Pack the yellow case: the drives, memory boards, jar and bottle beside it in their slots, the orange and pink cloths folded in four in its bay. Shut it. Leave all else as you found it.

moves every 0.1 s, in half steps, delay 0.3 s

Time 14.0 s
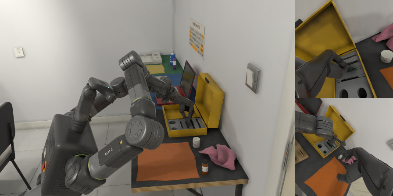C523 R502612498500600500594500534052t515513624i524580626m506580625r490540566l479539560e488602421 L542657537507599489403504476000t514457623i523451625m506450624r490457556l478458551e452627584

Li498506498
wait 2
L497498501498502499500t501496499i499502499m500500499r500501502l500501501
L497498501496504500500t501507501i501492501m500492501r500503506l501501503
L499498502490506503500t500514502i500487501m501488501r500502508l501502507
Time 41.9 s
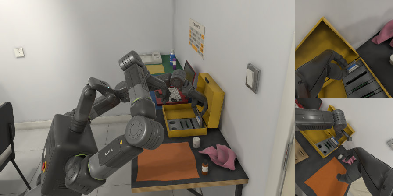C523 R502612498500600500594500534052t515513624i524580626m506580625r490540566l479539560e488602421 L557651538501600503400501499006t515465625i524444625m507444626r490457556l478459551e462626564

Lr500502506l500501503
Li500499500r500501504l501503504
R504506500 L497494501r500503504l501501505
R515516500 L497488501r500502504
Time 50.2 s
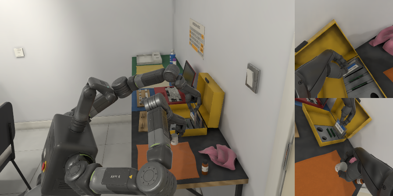C523 R519649485500600500581500558026t515524624i524565625m506566625r490542556l478541551e496630397 L549645538500600492400500495002t515461625i524443626m506444626r490458556l478458551e457623573

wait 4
R497496503 L494498504
hold
hold
hold
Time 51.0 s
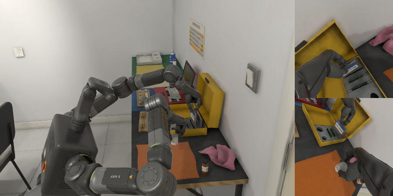C523 R519649485500600500581500558026t516525624i524565625m506566625r490543556l478541551e496630397 L549646538500600492400500495002t515461625i524443626m506444626r490458556l478458551e457623573

hold
L497500501501500498500t501485495
L497504501501502496500
L495508502503504493500
L493510501e494504515
L495508502
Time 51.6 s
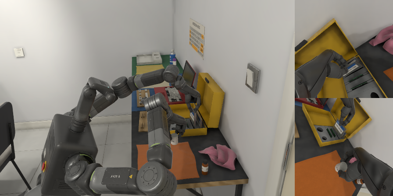C523 R519649485500600500581500558026t516525624i524565625m506566625r490543556l478541551e496629397 L549646538501600492400500495002t515461625i524443626m506444626r490458556l478458551e456624574

L497506503
L498508506498500499500
L498508506500500500500
L497508501504500500500
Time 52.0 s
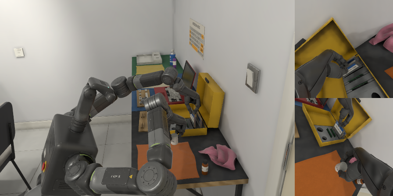C523 R519649485500600500581500558026t516525624i524565625m506566625r490543556l478541551e496630397 L548648539504600494400504497002t515461625i524444625m506444626r490458556l478458551e455624577

L496506494509500499500
L497506492509500499500
L497506490511500500500t501486495i499507497
Lt500494498i499503499m500503498
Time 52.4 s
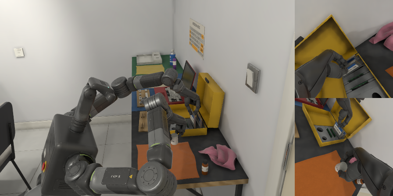C523 R519649485500600500581500558026t516525624i524565625m506566625r490543556l478541551e496630397 L548650539504600494400504497002t515461625i524444625m506444626r490458556l478458551e455625578

L497496497t500501500i500499500m500499500
Li500499500
Lt500501500i500498500m500498500
Lt500502500i500498500m500498500
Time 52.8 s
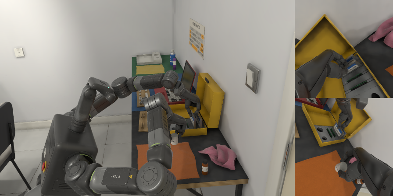C523 R519649485500600500581500558026t516525624i524565625m506566625r490543556l478541551e496630397 L548652538504600501400504498003t515461625i524444625m506444626r490458556l478458551e456624576

Lt500504500i500496500m500496500
Lt500505500i500496500r500500503l500501504
Lt500504499i500498500m500498499r500501504l500501503
Lt500502499r500500505l501502505
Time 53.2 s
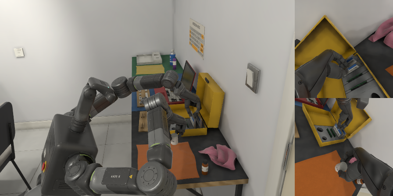C523 R519649485500600500581500558026t516525624i524565625m506566625r490543556l478541551e496630397 L548651538504600501400504497007t515463625i524441626m506441626r490458556l478458551e456624576

R497498507 L497496501i500501500r500501505l500500503
R499498519 L497490501r500500503l500500503
R500498539 L497480501r500500502l500500502
R501498567e520482558 L497470503t500499500r500500502
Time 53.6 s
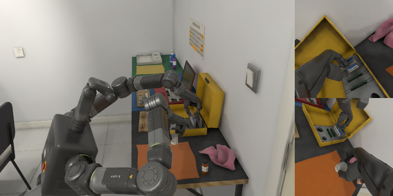C523 R519649485500600500581500558026t516525624i524565625m506566625r490543556l478541551e496630397 L548651538504600501400504497015t515468624i524438625m506439625r490458560l478460554e456624576

R502498591e522474578 L493462506l500500501
R504498607 L487456516l500500501
R504498614 L475452529r500501501
R504500618 L463460550
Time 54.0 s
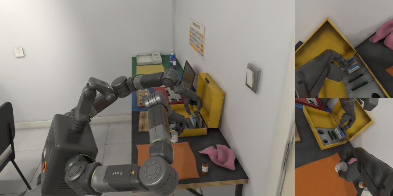C523 R520649492500600500581500558026t516525624i524565625m506566625r490543556l478541551e498628403 L548648538504600501400504497015t515468624i524439625m506438625r490458564l478460558e456623575

R505502621 L454472566r500501501l501500501e464494552
R506500625503498499500 L447484578e452496565
R504502618 L443492583l501501501
R504504603 L440496584
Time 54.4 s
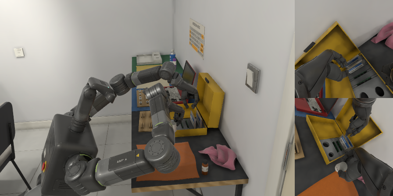C523 R521649513500600499581501558026t516525624i524565625m506566625r490543556l478541551e502623423 L545641543504600501400504497014t515467624i524439625m506438625r490459565l478460559e453620577

R502510581 L442496580
R501512552 L446498575
R500512526 L449498572
R501510507 L451496569e450512543
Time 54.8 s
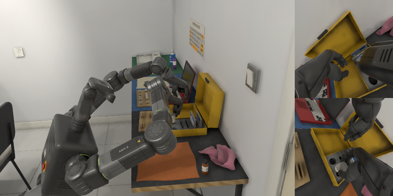C523 R522650537500600500581500559026t516525624i524565625m506566625r490543556l478541551e502622445 L534639559504600500400504497014t515467624i524439625m506438625r490460566l479461560e442620591

R500506500 L456496560
R499504497 L468496543
L480498524
hold
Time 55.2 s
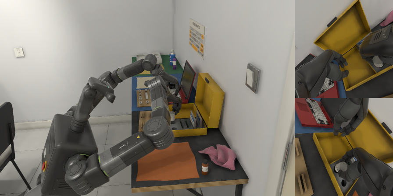C523 R522653545500600500581500559026t516525624i524565625m506566625r490543556l478541551e501623452 L524639574504600500400504497014t515467624i524439625m506438625r490460566l479461560e432624602

hold
L499496497
hold
hold
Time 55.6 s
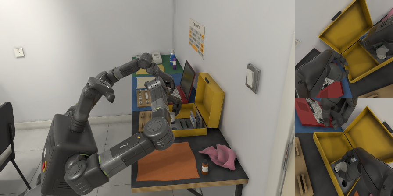C523 R522654545500600500581500559026t516525624i524565625m506566625r490543556l478541551e501623452 L519639580504600500400504497014t515467624i524439625m506438625r490460566l479461560e427625605

hold
R498496495 L500498496
R499496493
L500498496
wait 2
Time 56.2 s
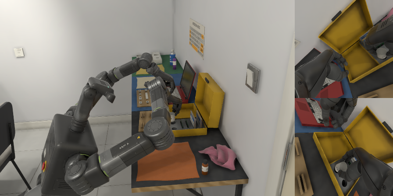C523 R522654544500600500581500559026t516525624i524565625m506566625r490543556l478541551e501623452 L519639580504600500400504497014t515467624i524439625m506438625r490460566l479461560e427625605

R499498497 L499496497
R501502498499500502500
R501506496497502503500
R503510497496502505500
R501510496
R501510496
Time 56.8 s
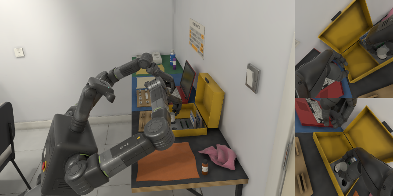C523 R522654544500600500581500559026t516525624i524565625m506566625r490543556l478541551e501624451 L519639580504600500400504497014t515467624i524439625m506438625r490460566l479461560e427625605

R500510496
R499510497
R499510497
R499508497
